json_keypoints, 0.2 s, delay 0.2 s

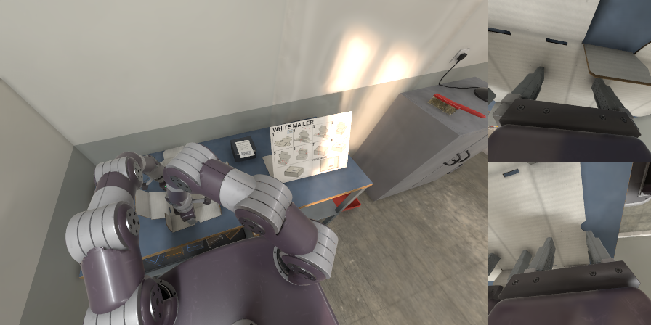R 374 101 43, 9 0 -100, -100 -4 -9, 60. L 547 147 18, 1 -27 -96, 100 3 0, 93. Base. Head -18 53. Camera 10 -22 831, 57 -18 -80, -31 -95 0
{"right": {"points": [363.7, 100.4, 162.9, 414.3, 102.2, 47.0, 334.6, 99.1, 39.8]}, "left": {"points": [546.0, 179.3, 133.4, 603.6, 149.1, 17.9, 490.8, 145.2, 17.8]}, "base": [0.0, 0.0, 0.000], "head": [-0.312, 0.926]}

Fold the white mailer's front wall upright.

{"right": {"points": [353.1, 118.7, 135.5, 403.7, 120.9, 19.6, 324.0, 117.2, 12.4]}, "left": {"points": [542.0, 179.2, 117.5, 597.9, 147.7, 1.3, 484.3, 144.8, 3.0]}, "base": [0.0, 0.1, 0.000]}
